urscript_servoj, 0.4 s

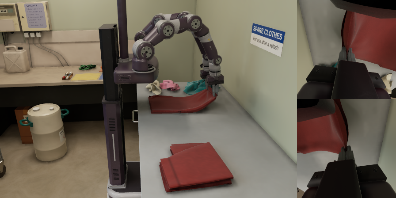R joints -16 50 19 82 -3 24 -73, 508 -63 917, 9 1 -100, 100 3 9, 6. L joints -16 46 26 81 -3 23 -69, 496 71 913, 8 0 -100, -100 -4 -8, 8. Torso joints 809. Base. Camera 71 -1607 1534, 1 92 -38, 100 -2 -2
servoj([-0.2833, 0.8714, 0.3267, 1.4360, -0.0464, 0.4191, -1.2796]) # right
rq_move(239) # right
servoj([-0.2767, 0.7994, 0.4484, 1.4129, -0.0596, 0.4013, -1.1982]) # left
rq_move(234) # left
set_torso([0.809])
set_base([0.000, 0.000, 0.0000])

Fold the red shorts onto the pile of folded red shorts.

servoj([-0.3054, 0.6205, 0.3597, 1.6341, -0.1258, 0.3686, -1.1859]) # right
rq_move(241) # right
servoj([-0.3065, 0.5569, 0.4807, 1.5943, -0.1585, 0.3629, -1.0789]) # left
rq_move(249) # left
